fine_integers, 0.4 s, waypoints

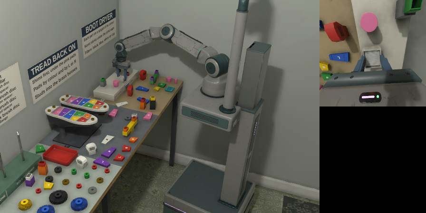R 743 -39 80, 0 1 -100, 98 17 0, 41. Base. Camera -549 1709 1174, 42 -74 -52, -86 -51 3
74293,-3883,8008,-20120,-24000,-143,4105,0,0,0

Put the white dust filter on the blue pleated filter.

74300,-3890,7940,-20271,-23968,-84,5105,1,0,-3
